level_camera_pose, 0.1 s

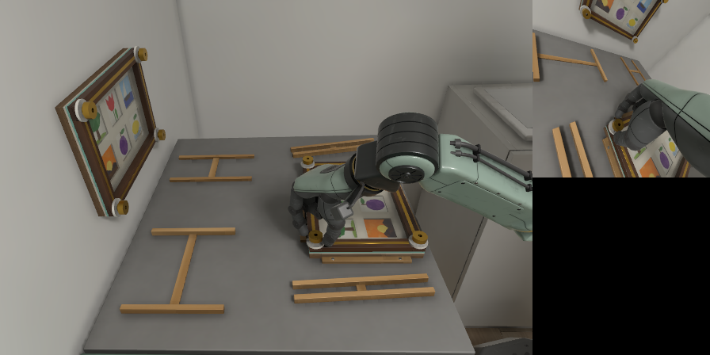R 68 470 486, -1 100 3, -62 -3 79, 14, tips 12 32 149, 29 77 150, 8 54 83, -14 50 74. Base. Camera 1306, -2 58 81, 100 4 0
R517618372499600503438497579014t500500500i500500500m500500500r500500500 B500500500

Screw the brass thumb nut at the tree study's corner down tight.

R517618372499600503438497579002t489509500i509492499m500500499
